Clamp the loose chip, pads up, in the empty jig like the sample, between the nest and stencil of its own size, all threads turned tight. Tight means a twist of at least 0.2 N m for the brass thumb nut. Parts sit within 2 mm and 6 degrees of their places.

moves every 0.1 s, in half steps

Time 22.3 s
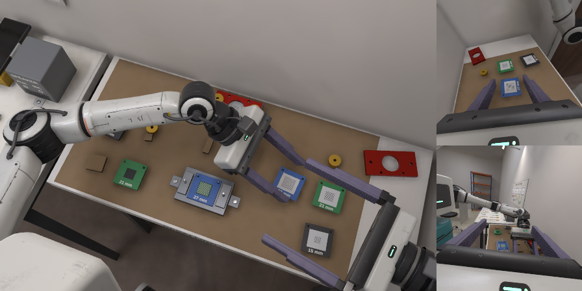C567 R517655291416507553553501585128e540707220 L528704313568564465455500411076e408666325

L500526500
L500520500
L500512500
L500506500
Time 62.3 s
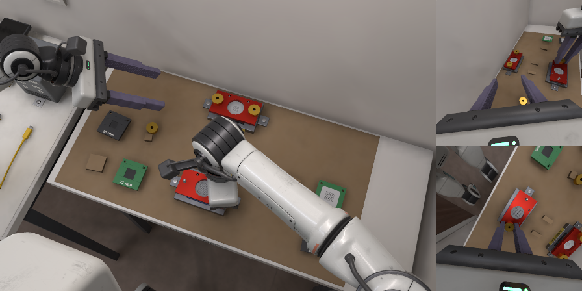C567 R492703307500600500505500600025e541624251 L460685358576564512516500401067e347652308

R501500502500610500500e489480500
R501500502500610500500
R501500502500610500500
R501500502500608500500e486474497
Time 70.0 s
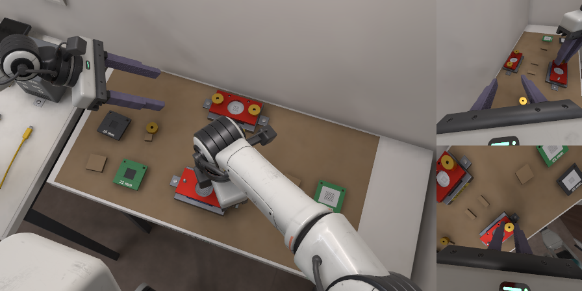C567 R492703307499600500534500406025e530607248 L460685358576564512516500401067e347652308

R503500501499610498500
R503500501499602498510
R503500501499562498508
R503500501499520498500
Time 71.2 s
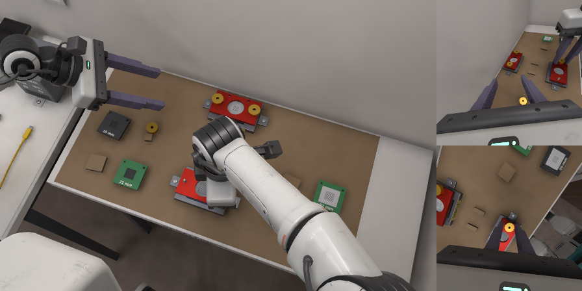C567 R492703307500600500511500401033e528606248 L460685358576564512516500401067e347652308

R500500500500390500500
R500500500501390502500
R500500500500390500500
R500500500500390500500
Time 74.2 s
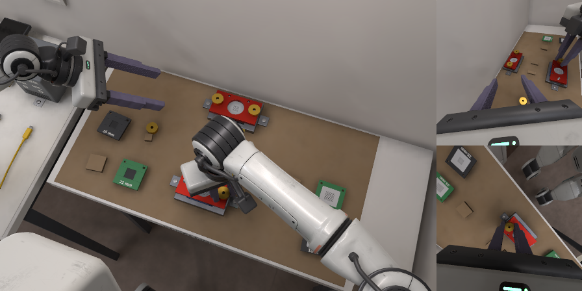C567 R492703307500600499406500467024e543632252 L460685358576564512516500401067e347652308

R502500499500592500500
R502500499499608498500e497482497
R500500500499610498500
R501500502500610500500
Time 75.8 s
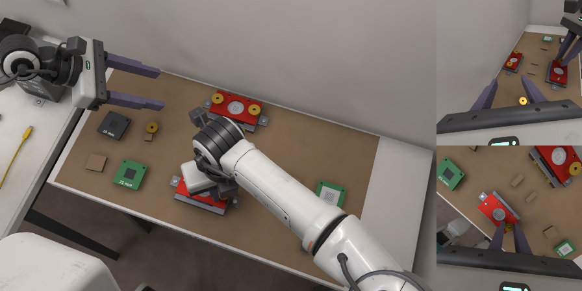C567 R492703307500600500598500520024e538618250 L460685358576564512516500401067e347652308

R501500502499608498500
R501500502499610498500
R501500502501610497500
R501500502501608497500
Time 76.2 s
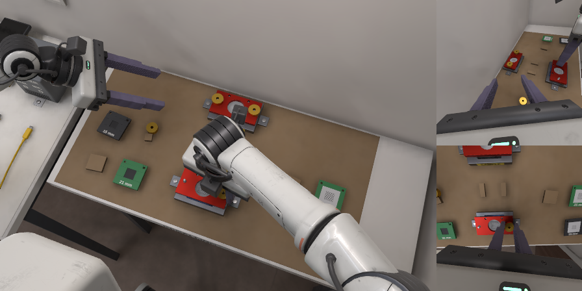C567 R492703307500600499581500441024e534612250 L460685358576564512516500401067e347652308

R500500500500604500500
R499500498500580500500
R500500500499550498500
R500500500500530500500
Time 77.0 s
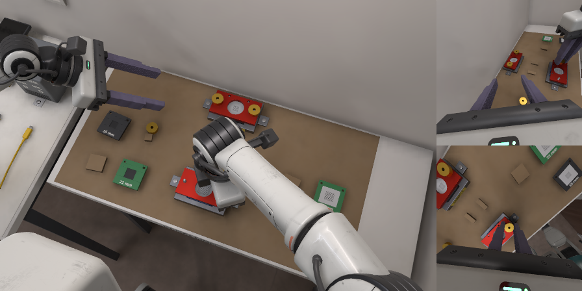C567 R492703307500600500526500403024e531608249 L460685358576564512516500401067e347652308

R500500500500556500500
R498500501500564500500
R498500501500564500500e475480496
R501500502500564500500
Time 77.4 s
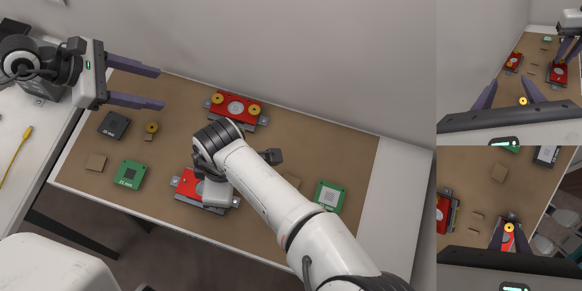C567 R492704307500600500481500402025e527604248 L460685358576564512516500401067e347652308

R501500502500560500500
R501500502500536500500
R501498502500514500510
hold
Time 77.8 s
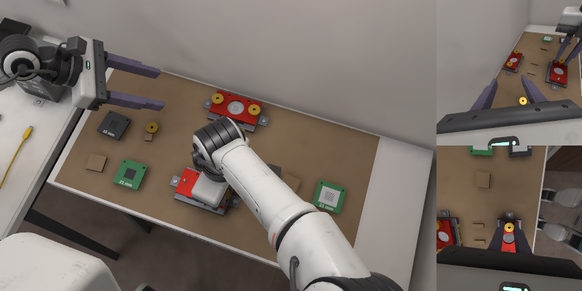C567 R492704307500600499454499411024e524603248 L460685358576564512516500401067e347652308

hold
hold
hold
hold
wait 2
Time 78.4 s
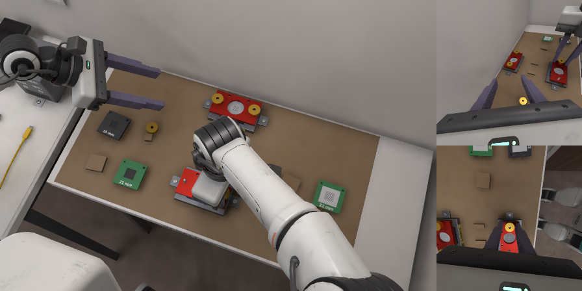C567 R492703307500600500453500411035e524602248 L460685358576564512516500401067e347652308

R499496498 L500502500499498503476
R500488500 L498504501498496505500
R504472500 L498508501493488511500
R511456502 L499512503487480517500
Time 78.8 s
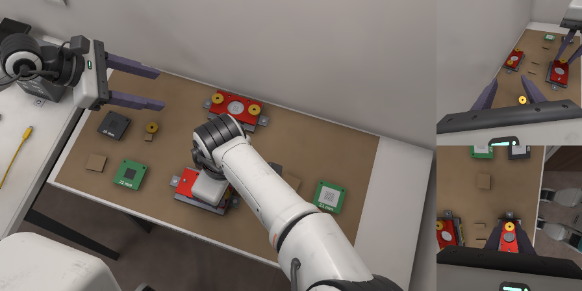C567 R492701307500600499454499411035e524601247 L459686358573567513519499402067e348652309

R524442506 L496516501485474523500
R536436510 L494518500482470526500
R547438512 L490518497480470527500
R554440514 L490520495480468527500
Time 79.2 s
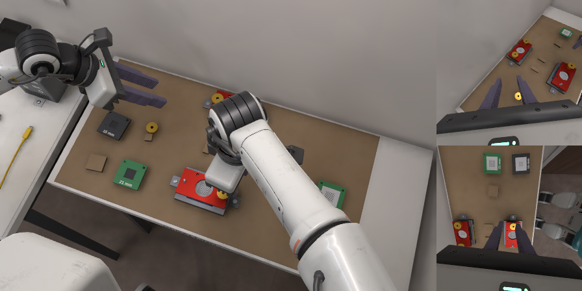C567 R499688308500600500454500411035e528598242 L459689358557580517539492408043e355651315

R556444513 L488520491482468528500e542484527
R556446513 L489518487482468528500
R561448514 L487518483480468527500
R561450516e518508498 L487520481480470527500
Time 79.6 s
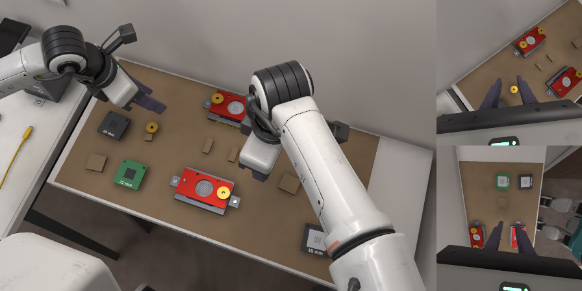C567 R513674312500600500454499411035e532597240 L455694355532594515565490425043e365648320

R554456514e522516501 L488522479481470528500
R547464511 L489520476481468528500
R532478507 L488522474482470526500
R517490505 L489524476484476521500
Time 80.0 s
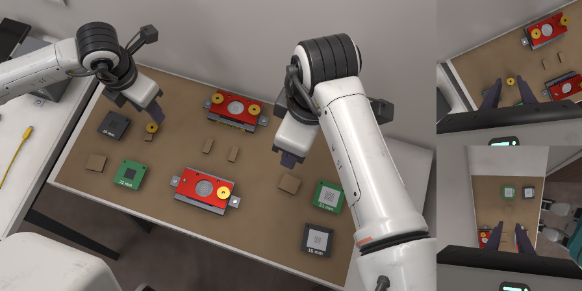C567 R523666314499600499454499411035e535600240 L453699350509599506582496443043e376646325

R505496502 L494526483488482515500
L497526491493490509500
L498520494497496503500
L499512498
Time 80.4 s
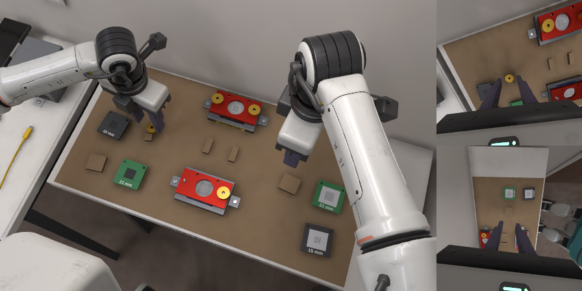C567 R524666314500600499454499411035e535600240 L452704348501600500587500451043e380648326

hold
hold
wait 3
L500502500500502500500
L500506500501504502500
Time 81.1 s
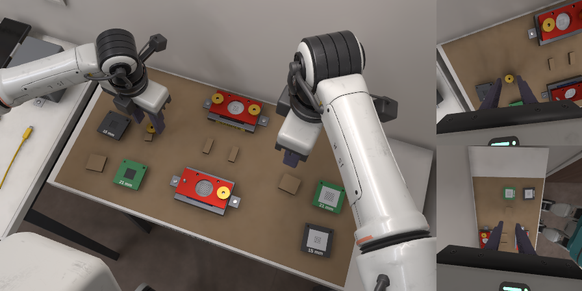C567 R524665314500600500454500411035e535600240 L452705348501600500587499451043e380648326

L500514500501506502500
L500520500500508500500
L500520500500506500500
L499518498498504501500
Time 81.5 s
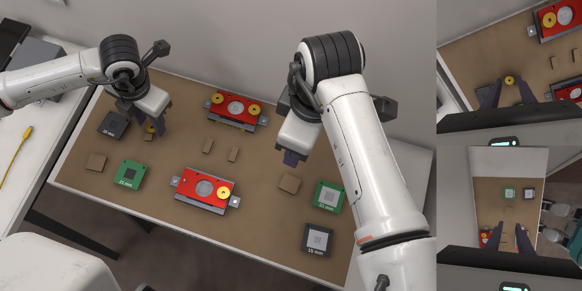C567 R524665314500600500454500411035e535600240 L452708348500600501585500447043e380650326

L499514498
L500508500
L501504502
hold
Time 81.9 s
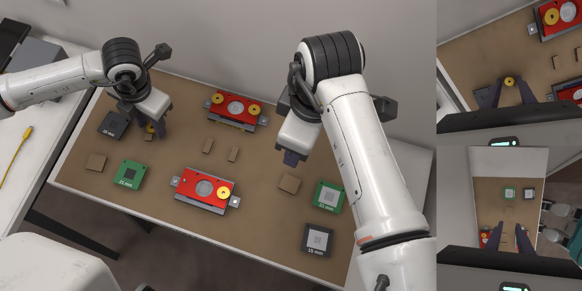C567 R524665314500600500454500411035e535600240 L452710348500600500584500446043e380650326

L500500500
L500500500502500499473
hold
hold
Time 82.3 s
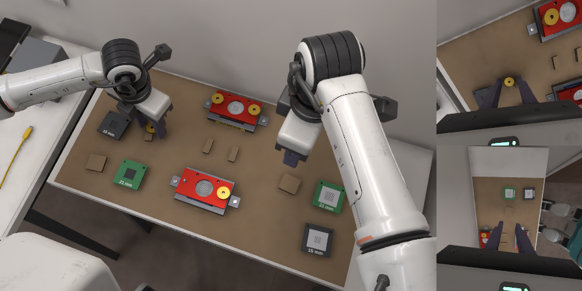C567 R524665314500600500454500411035e535600240 L452711348500600501584500446043e380650326

hold
hold
hold
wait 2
L500494500
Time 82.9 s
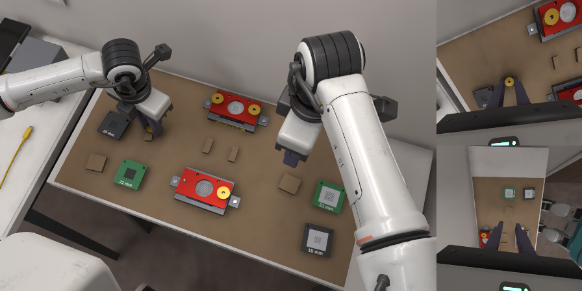C567 R524665314500600500454499411035e535600240 L452710348500600500584500446024e380650326

L499486498
L504472492500496500500
L510460486500490500500
L521454469498478501500
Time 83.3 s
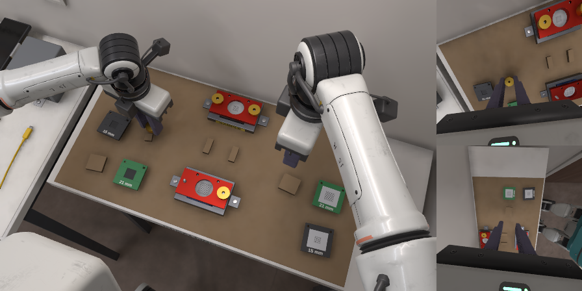C567 R524665314500600499454499411035e535600240 L453704345500600500587500451024e381648326

L531456450498468501500
L540464436500460500500
L544472428500454500500e536482506
L545480426500452500500e538484505
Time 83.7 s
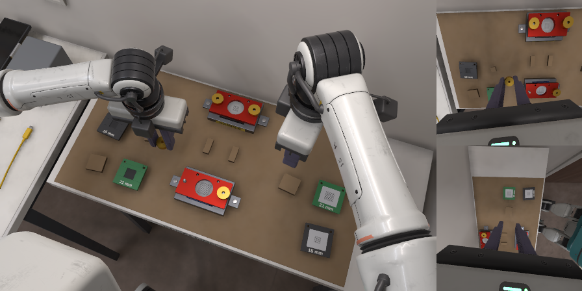C567 R524665314500600499454499411035e535600240 L461697333500600501597500477024e387645327

L544488428498452501500e540490504
L542496434497454499500e544494503
L536504442499460498500e537494501
L525514457500472500500e526504501
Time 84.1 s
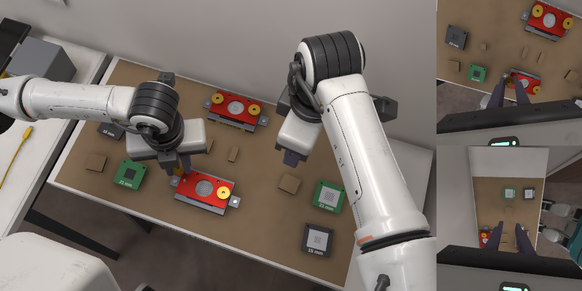C567 R524666314500600499454499411035e535600240 L470696316500600501599500513024e397643328

L514518476498484501500e515508501
L507514489
L503510497500498500500
hold
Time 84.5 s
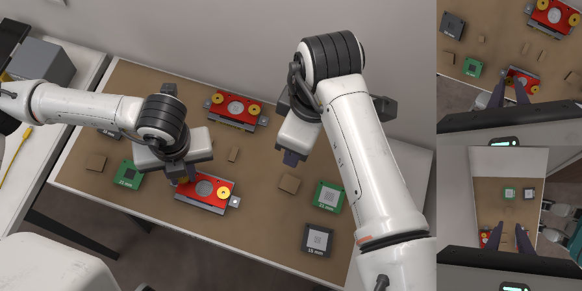C567 R524665314500600500454500411035e535600240 L472699314500600500598500518024e399644328

hold
hold
L498500501
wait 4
L500502500
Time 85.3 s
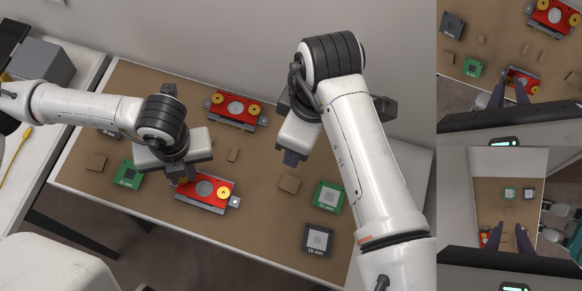C567 R524666314500600500454499411035e535600240 L472699314500600500598500518024e399644328

L500506500
L500508500
L500508500
L498508501
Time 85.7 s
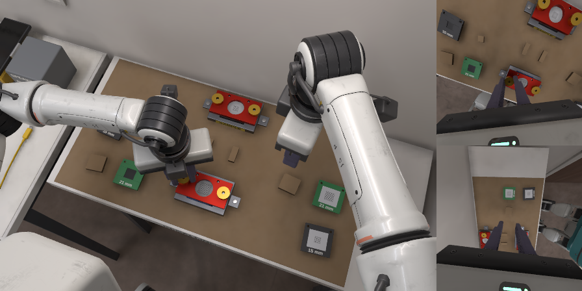C567 R524665314500600500454499411035e535600240 L472700314500600500598500518024e399645328

L498508501
L500508500
L500510500
L500508500500500500500
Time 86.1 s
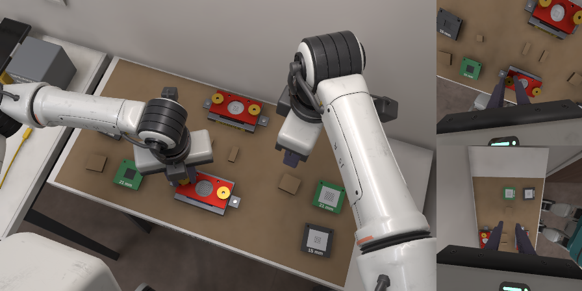C567 R524665314500600500454500411035e535600240 L472702314500600500598500518024e399646328

hold
hold
L498504501500548500490
L498504501500598500500
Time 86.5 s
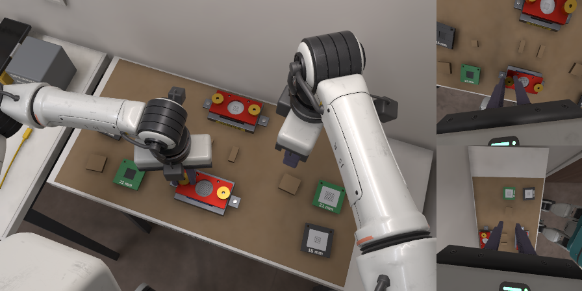C567 R524666314500600500454500411035e535600240 L472702314500600500600500493024e399646328

L498504501500614500500
L498504501500616500500
L498504501500616500500
L498504501500616500500
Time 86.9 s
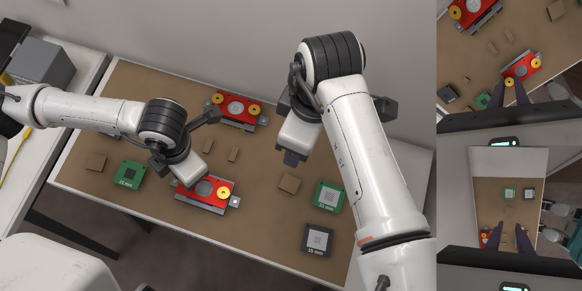C567 R524665314500600500454500411035e535600240 L472702314500600500567500426024e399647328

L498504501500616500500
L498504501500616500500
L496504501500616500500
L496504501500614500500
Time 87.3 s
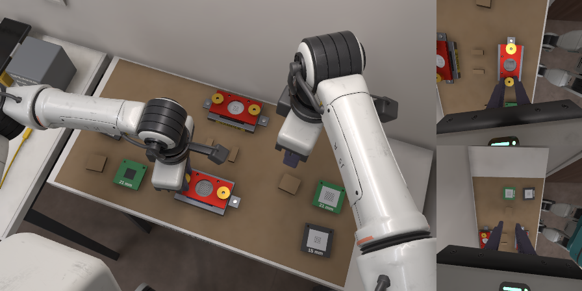C567 R524665314500600500454500411035e535600240 L472702314501600500474500403024e399648328

L496504501500614500500e498496501
L497504503501616502500
L497504503503616501500
R501500502 L497504503502616499500
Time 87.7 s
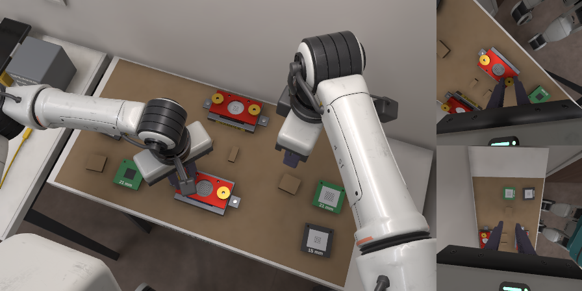C567 R524665314500600500454500411035e535600240 L472702314501600500414500449024e399648328

L497504503500616500500
L499504503501616502500
L499504503503616501500
L499504503502616499500
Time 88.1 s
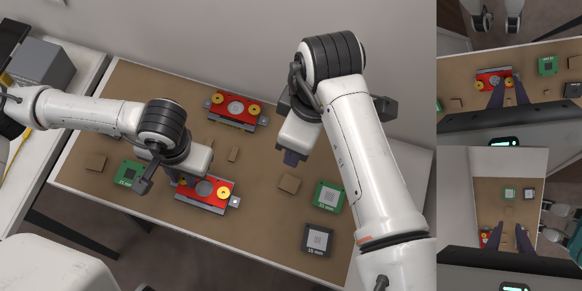C567 R524665314500600500454500411035e535600241 L472702314500600500406500534024e399648328

L499504503500614500500
L499504503500614500500
L499504503500616500500e500494500
L499504503500608500510
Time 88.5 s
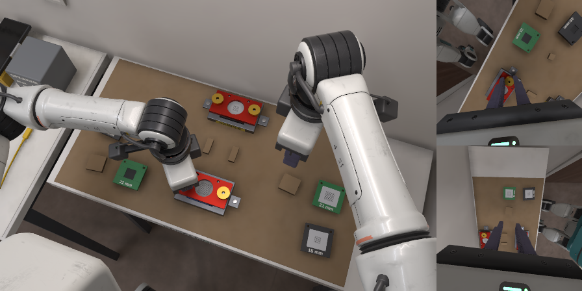C567 R524665314500600500454500411035e535600241 L472702314500600500476500597024e399648328

L499504503502566499509
L499504503502524499500
hold
L500500500500492500500
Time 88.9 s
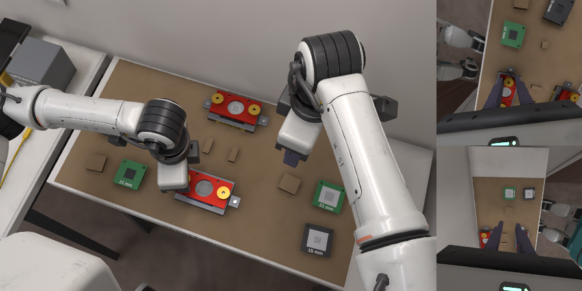C567 R524666315500600499454499411035e535600241 L472703315500600500494500600033e398648328

L502498499500452500500
L502498499500412500500
L500500500500394500500
L500500500500390500500
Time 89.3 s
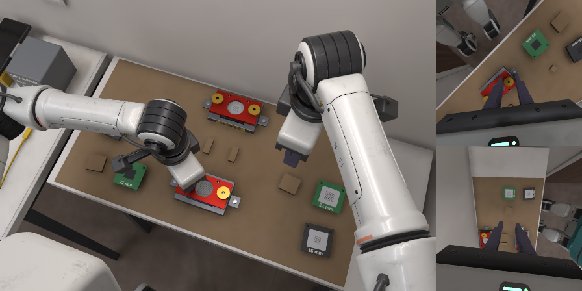C567 R524666315500600500454499411035e535600241 L472703314500600500434500575033e399648328

L500500500498390501500
L500500500498390501500
L500500500500390500500
L500500500500390500500
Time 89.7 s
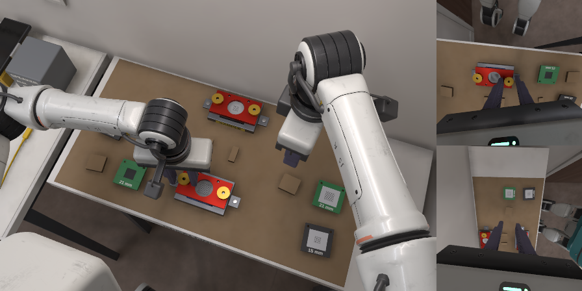C567 R524666315500600500454500411035e535600241 L472703314500600500400500500033e399648328

L500500500500390500500
L500500500500390500500
L500500500500390500500e498490501
L500500500500390500500
